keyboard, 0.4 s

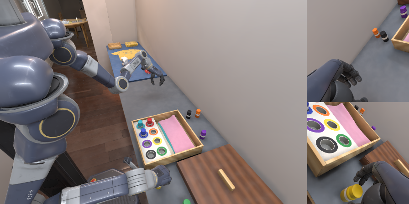R 17 691 282, 0 100 0, 75 0 66, 44, tips 15 17 124, 24 76 125, 6 76 125, -10 40 66, -22 39 59. L 23 573 935, 0 100 0, -100 0 6, 36, tips 15 -22 124, 21 -72 125, 4 -72 125, -13 -72 122, -27 -74 109. Base. Camera 750, 0 63 78, 100 1 0

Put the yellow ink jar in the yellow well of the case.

R> x5 thumb 0 4 0 index -1 -2 0 middle 0 -1 0
